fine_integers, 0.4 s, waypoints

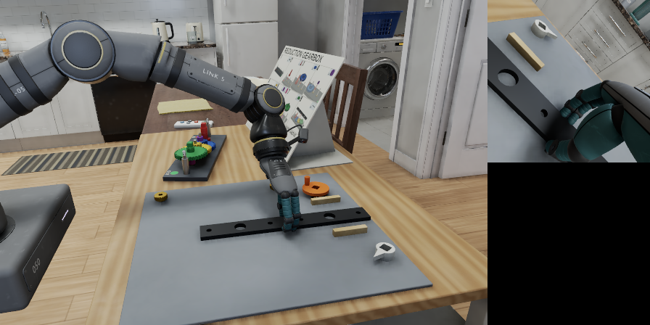R 594 -17 18, 0 0 -100, -1 -100 0, 31, tips 14 17 104, 20 61 105, 6 60 105. Base. Camera 437 -544 363, 15 91 -39, 98 -18 -4
59390,-1742,1814,-31402,209,-54,3087,1386,1706,10434,2031,6064,10539,594,6043,10467,0,0,0

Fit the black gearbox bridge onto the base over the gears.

59002,-454,4854,-31406,-472,-41,1581,1548,3508,10024,1937,5329,10418,536,5200,10195,0,-3,0
